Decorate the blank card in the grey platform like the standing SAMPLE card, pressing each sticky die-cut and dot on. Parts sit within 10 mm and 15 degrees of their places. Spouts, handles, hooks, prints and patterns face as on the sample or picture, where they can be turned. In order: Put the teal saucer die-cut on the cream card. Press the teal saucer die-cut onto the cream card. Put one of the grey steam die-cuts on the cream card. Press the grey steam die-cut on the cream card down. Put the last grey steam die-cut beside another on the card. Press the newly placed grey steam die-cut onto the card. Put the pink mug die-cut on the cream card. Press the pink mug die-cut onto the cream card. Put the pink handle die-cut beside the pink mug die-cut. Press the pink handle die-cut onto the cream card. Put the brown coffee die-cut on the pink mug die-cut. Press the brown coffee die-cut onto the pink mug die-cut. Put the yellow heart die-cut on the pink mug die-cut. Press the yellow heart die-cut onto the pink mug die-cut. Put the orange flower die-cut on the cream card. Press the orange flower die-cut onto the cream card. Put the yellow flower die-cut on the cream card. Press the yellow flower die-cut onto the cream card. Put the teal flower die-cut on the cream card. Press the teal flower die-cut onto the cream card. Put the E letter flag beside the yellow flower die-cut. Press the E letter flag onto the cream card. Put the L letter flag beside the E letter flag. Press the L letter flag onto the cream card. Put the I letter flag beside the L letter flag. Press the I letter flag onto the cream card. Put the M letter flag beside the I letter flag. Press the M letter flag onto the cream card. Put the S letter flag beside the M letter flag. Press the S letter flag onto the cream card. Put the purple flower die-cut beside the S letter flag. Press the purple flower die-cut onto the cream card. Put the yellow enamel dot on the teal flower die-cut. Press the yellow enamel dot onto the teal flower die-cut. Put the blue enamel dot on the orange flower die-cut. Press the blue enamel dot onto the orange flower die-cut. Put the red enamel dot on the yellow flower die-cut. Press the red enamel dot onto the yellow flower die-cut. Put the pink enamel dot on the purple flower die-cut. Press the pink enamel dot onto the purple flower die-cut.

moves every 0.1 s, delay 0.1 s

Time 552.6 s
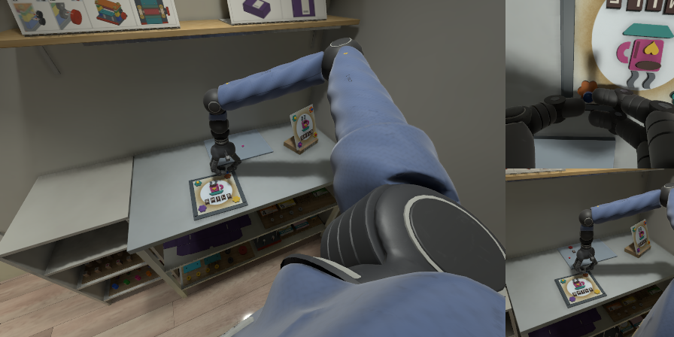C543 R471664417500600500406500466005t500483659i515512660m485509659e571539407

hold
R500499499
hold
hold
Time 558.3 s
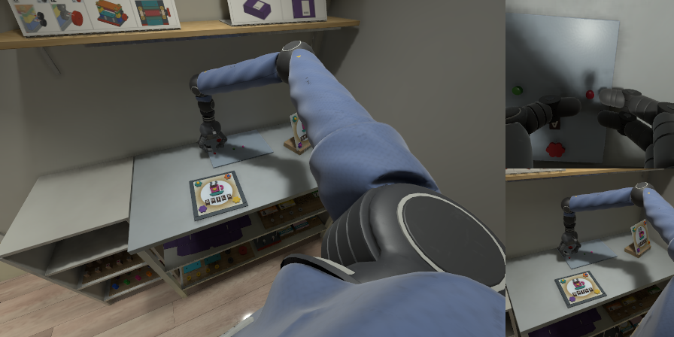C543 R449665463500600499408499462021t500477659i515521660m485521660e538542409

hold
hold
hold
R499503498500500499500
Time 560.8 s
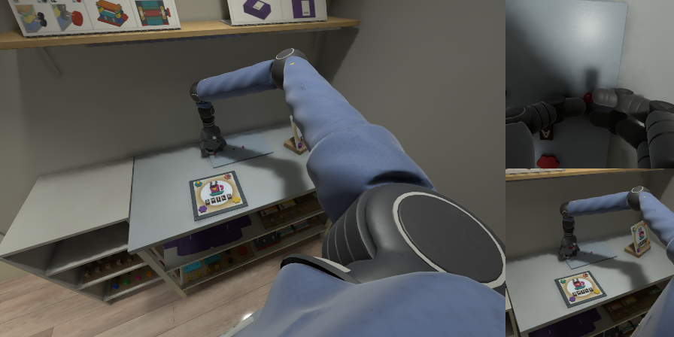C543 R448673464500600500408500462005t500483658i515512660m485510659e534547409

R500495499
R500494498
R500494498
hold
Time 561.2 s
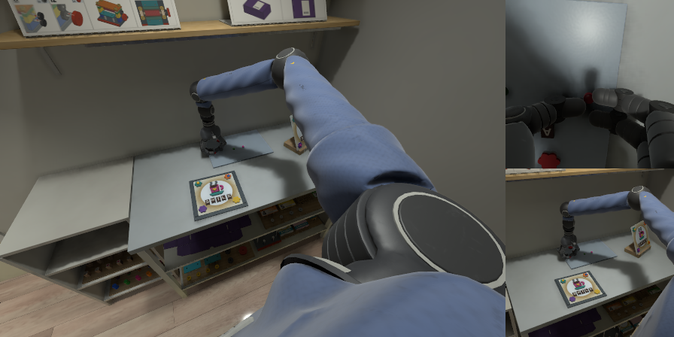C543 R448672464500600500408500462005t500484658i515512661m485510659e535546409

R500497499
hold
hold
R501489496e500496500
R503480491t500502499e505488499
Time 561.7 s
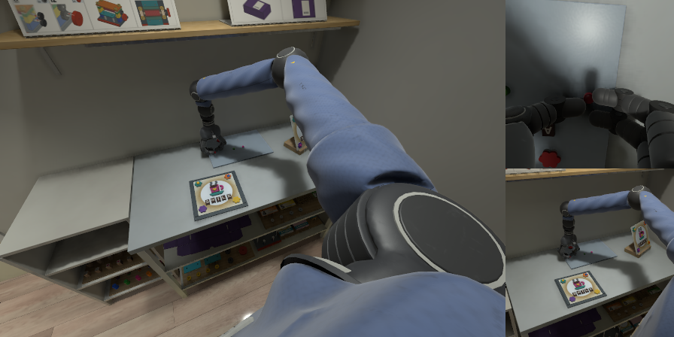C543 R448671464500600500408500462005t500484658i515512661m485510659e535546409

R507477481
R513481471
R516484462500501500500
R520493454
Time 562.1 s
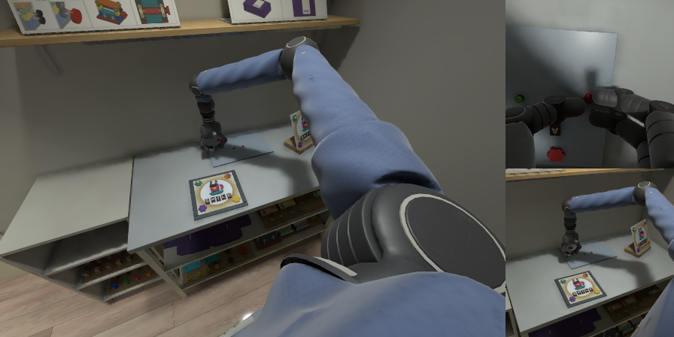C543 R451662457500600501408500462005t500483658i515512661m485510659e543539409

R521497450e533499499
R521498450e532498498
R521498450499501500500
R522500449
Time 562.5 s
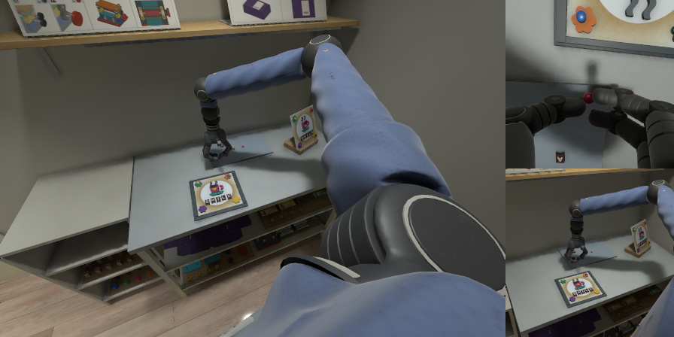C543 R460661437500600501407500463005t500483658i515512661m485510659e558538408

R521499449499501499500
R521499450499501499500e522504497
R521499450e522501496
R521499450499501500500e522503496
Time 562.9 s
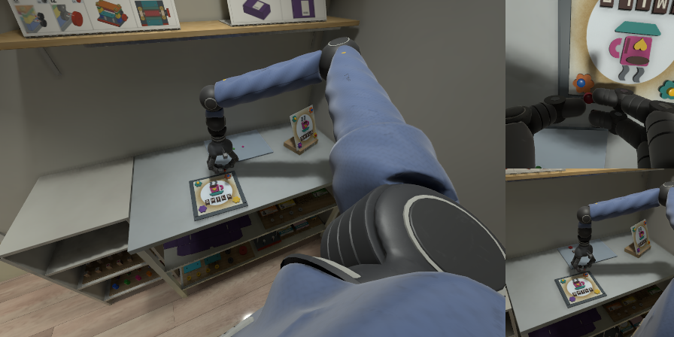C543 R469661416500600501407501465005t500483658i515512661m485510659e571540407

R521500450e520505496
R521499451e518504496
R519502456499501499500e514506497
R515503463e509506498
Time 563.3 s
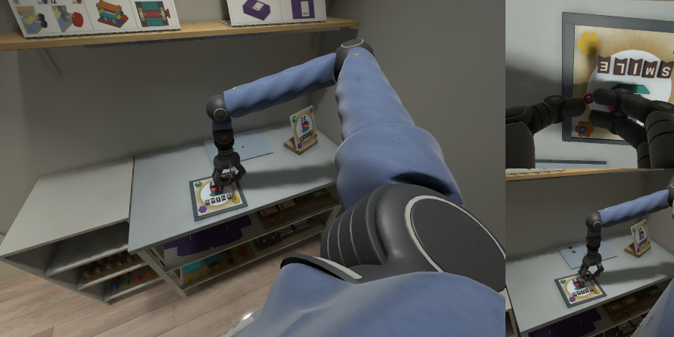C543 R478662395500600501406500465005t500483658i515512661m485510659e579540406

R511507472e506507499
R507509481e505507500
R504507489e504505500
hold
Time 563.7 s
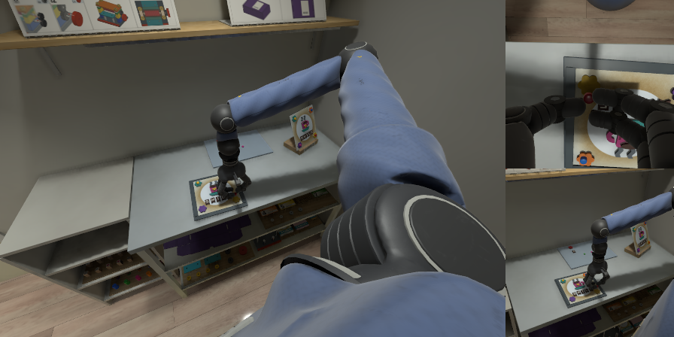C543 R484664383500600501406501466005t500483658i515512661m485510659e581542405

hold
hold
R499502499
R499507499
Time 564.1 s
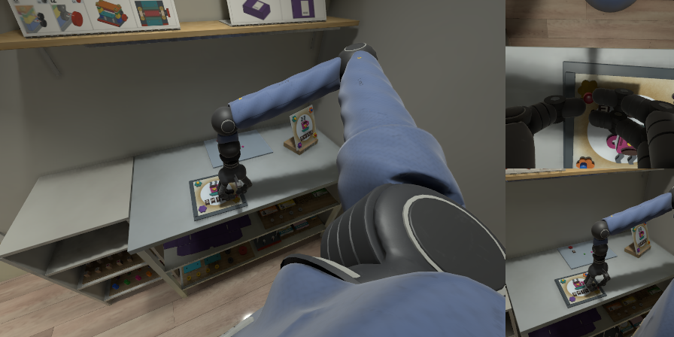C543 R484665382500600500406500466005t500483658i515512661m485510659e582542405

R500508499
R500507499
R500505499
R500503498t500501500
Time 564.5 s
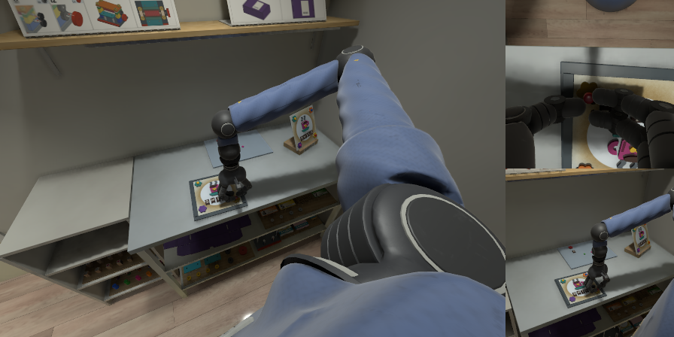C543 R484669382501600500406501466005t500483658i515512661m485510659e581544406

Ri500499500
Rt500499500i500501500m500501500
Rt500498500i500503500m500503500
Rt500496500i500504500m500504500
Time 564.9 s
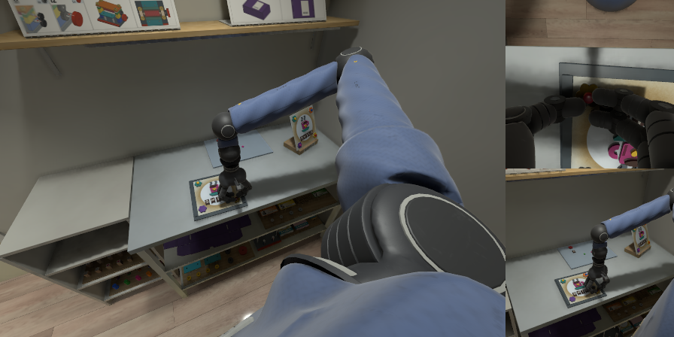C543 R484670382501600500406501466005t500483659i515512661m485510659e580545406

Rt500499500i500504500m500506501
hold
hold
hold
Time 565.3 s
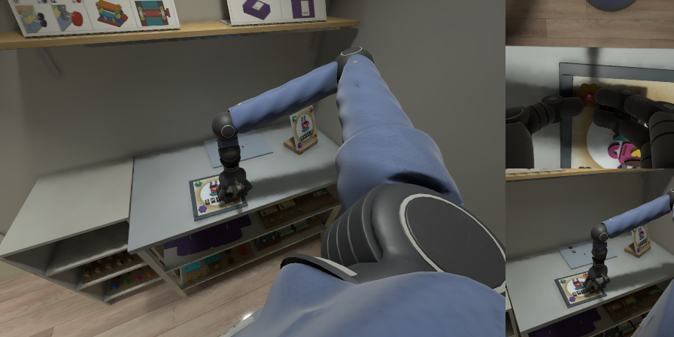C543 R484670382500600500406501466012t500481659i515516661m485515660e580545406

Rm500501500
Ri500500499
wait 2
R500493499
R499488498499500501500
R494490493499500503500
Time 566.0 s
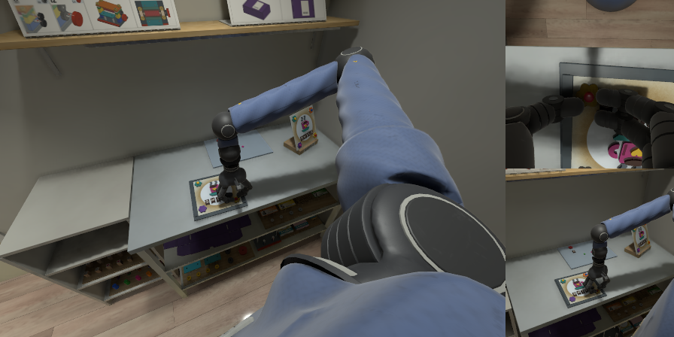C543 R484669382500600500406501466013t500481659i515517660m485517660e581544406

R491496488499500504500
R493502491499500503500
R498505496
R500505499
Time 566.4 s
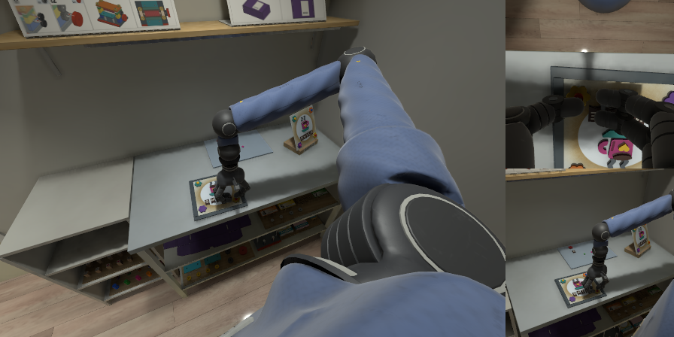C543 R481668379496600499406496466013t500481659i515517660m485517660e582545405

R500504499
R500502498
hold
hold
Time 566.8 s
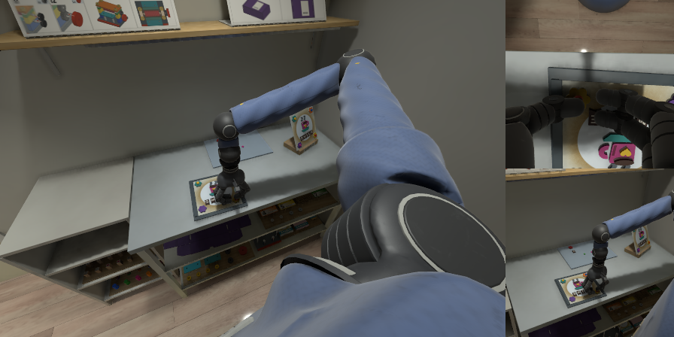C543 R481669379496600499406496466012t500482658i515517660m485517660e582546405

hold
R500492502e505496498
R500484507t500495502i500504500m500504500e508491497
R501480518
R502481530t500497500
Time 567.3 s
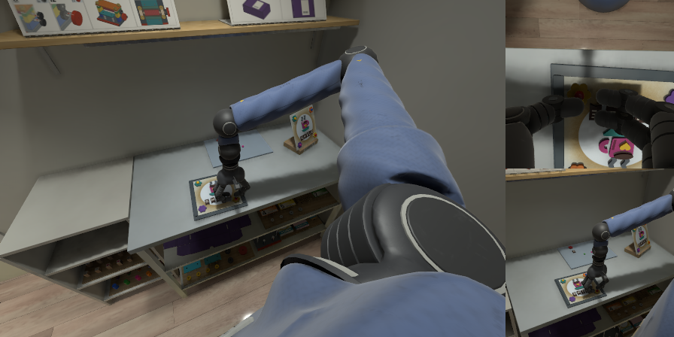C543 R481666380496600499406495466015t500481659i515517660m485518660e583543405

R503487542500499499500
R503494548
R502497552e505498498
R503498553e502497499
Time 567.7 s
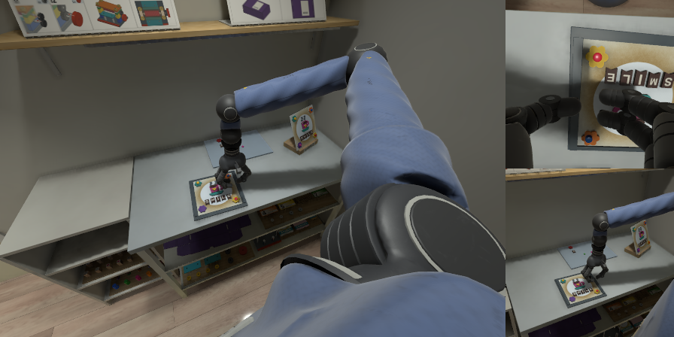C543 R482661398496600498406496465021t500478659i515521660m485521660e588542404

R503498552501499499500e499499501
R503498551e495499502
R503499551502499499500e491501503
R503498552e490499503
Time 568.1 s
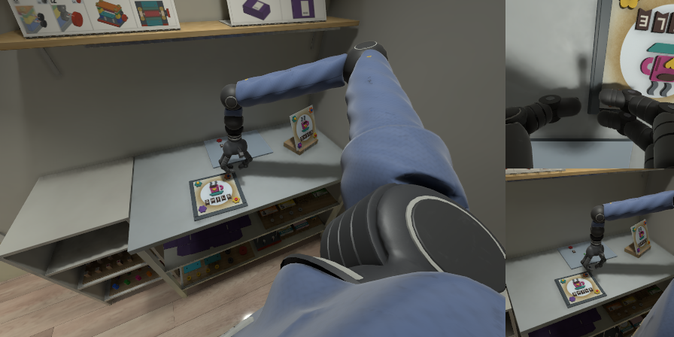C543 R484661421497600497407496464021t500478659i515521660m485521660e587541403

R503498552
R503498552502500499500
R503498553502499499500
R503499552
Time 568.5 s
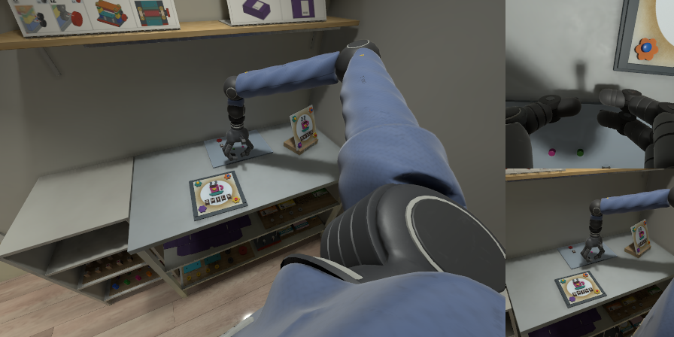C543 R485661445498600498407498464021t500478659i515521660m485521660e581540405

R503499552e474500506
R503500550502500499500
R502502545502499499500
R501506537
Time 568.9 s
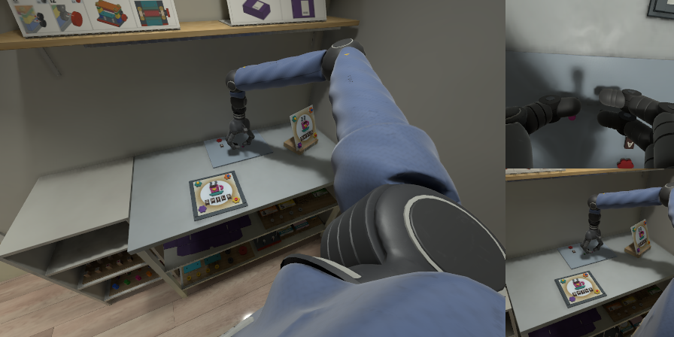C543 R487662468499600499407498463021t500478659i515521660m485521660e571540407

R501510526
R501512515502500499500
R501508506
hold
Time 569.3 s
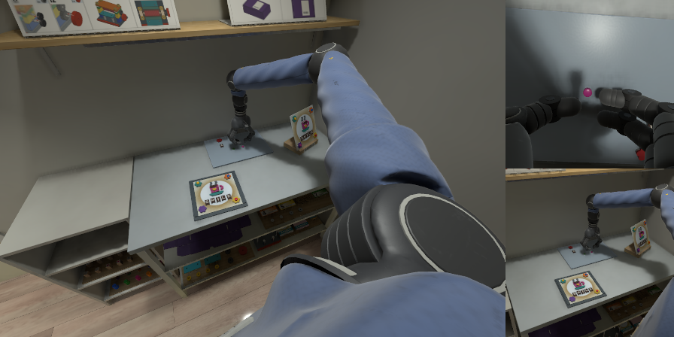C543 R488666480500600499408500462021t500478659i515521660m485521660e563543408

hold
hold
R500504498
R500509498
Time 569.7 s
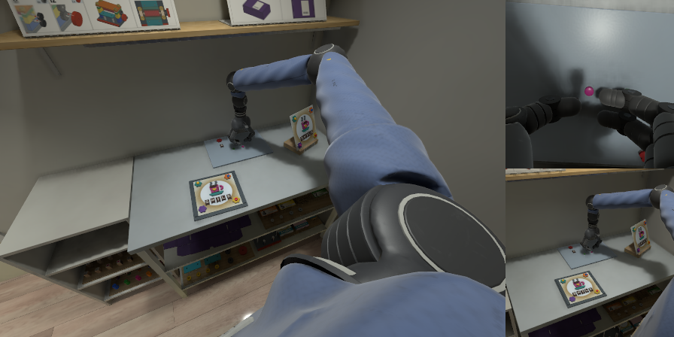C543 R488667481500600500408500462021t500478659i515521660m485521660e562544409

R500510498
R500508498
R501505498
R501502498
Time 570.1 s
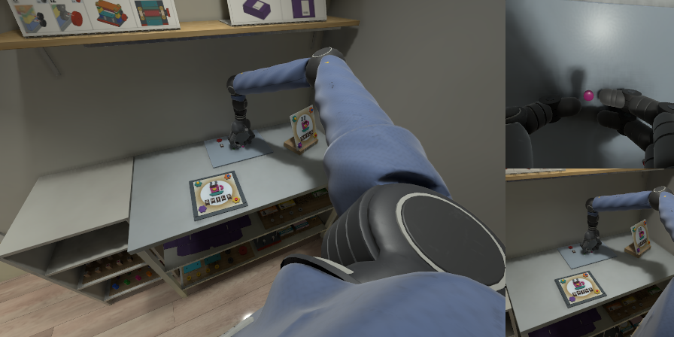C543 R488672481500600500408500462021t500478659i515521660m485521660e562546409

R500500498
hold
Rt500506500i500496500m500496500
Ri500495500m500495500
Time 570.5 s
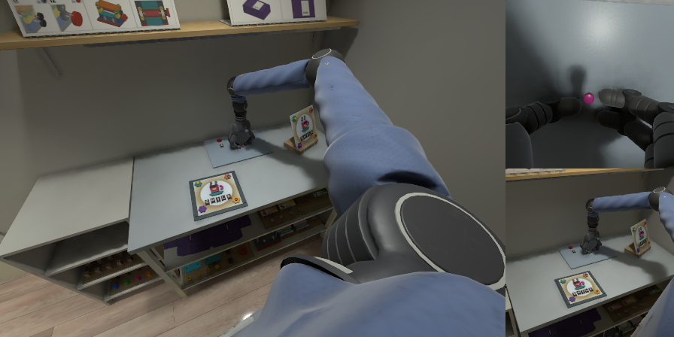C543 R488673481500600500408500462021t500478659i515521660m485521660e562547409

Rt500506500m500495500
Rt500504500i500495500m500495500
Rt500498500i500495500m500495500
Ri500495500m500495500
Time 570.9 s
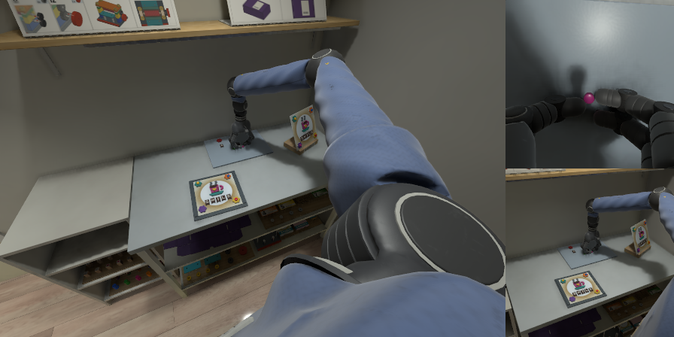C543 R488673481500600500408500462009t500484659i515515660m485515660e562547409

Ri500495500m500495500
Ri500501500m500495500
Rt500502499i500499499m500500499
Rt500504498i500498498m500500498
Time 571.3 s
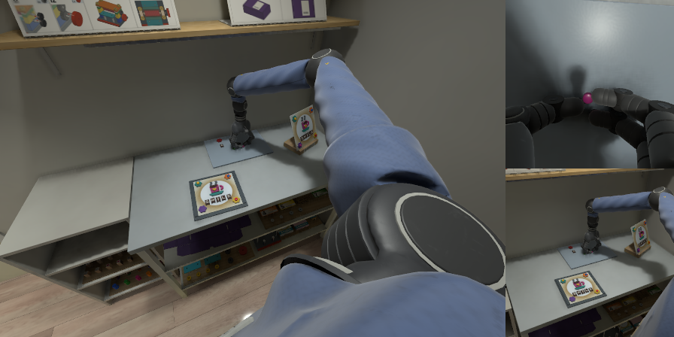C543 R488673481500600500408500462007t500481659i515511660m485509660e562547409

Rt500505498i500496499m500499499
Rm500499500
Rt500503499i500497499
Ri500496498
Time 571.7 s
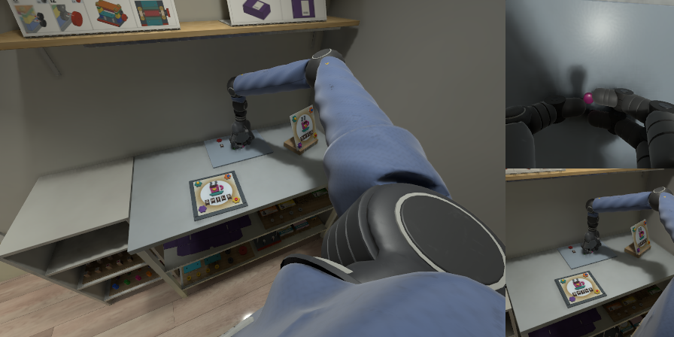C543 R488673481500600500408500462004t500484658i515512661m485508659e562547409

hold
R500497499
R500496499
R500494499
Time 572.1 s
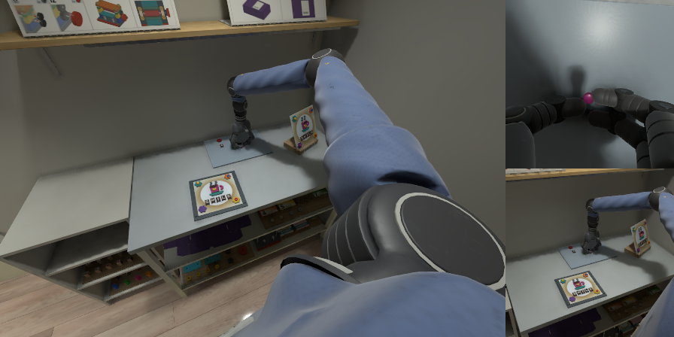C543 R488672481500600500408500462004t500484659i515512661m485508659e562547409

R500493498
hold
Rt500504499i500495498m500499500
hold
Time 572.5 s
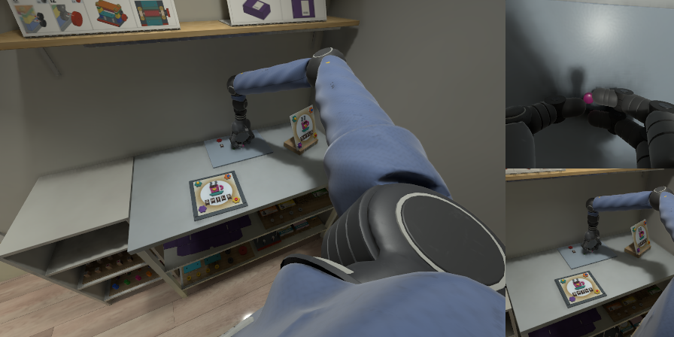C543 R488671481500600500408500462004t500484659i515512661m485508659e562546409

hold
R499489496e497495500
R497479491t500502498i500495498
R494476479i500496498
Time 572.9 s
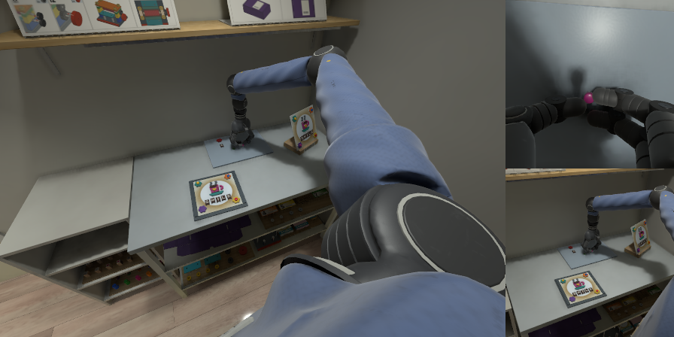C543 R487668480500600500408500462004t500484659i515513661m485508659e562545408

R489480467m500501500
R485487457
R483493451499501500500t500502499e509497498
R482496448
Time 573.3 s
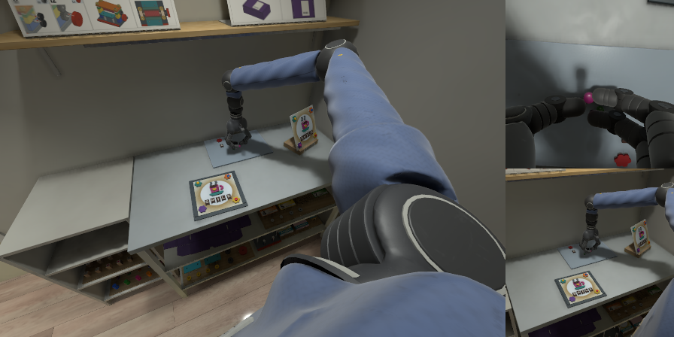C543 R482662465500600501407500462004t500484659i515512661m485508659e568541407

R482498447
R482499446
R482499446499501500500e497502501
R482499447e495499501
